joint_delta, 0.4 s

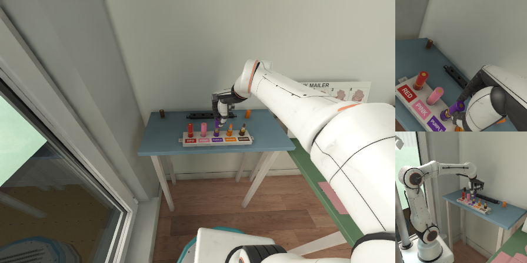R joints -9 -12 111 1 52 -37, 550 140 111, 3 2 -100, 91 42 4, 9, tips 22 44 176, 22 84 178, 10 64 89, -15 61 79, -31 60 72. Torso joints 292. Base. Camera 23 168 515, 73 10 -67, 13 -99 0

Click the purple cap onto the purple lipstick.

R500502529519463498491t503525492i504477491m500499501r500500500l501500500
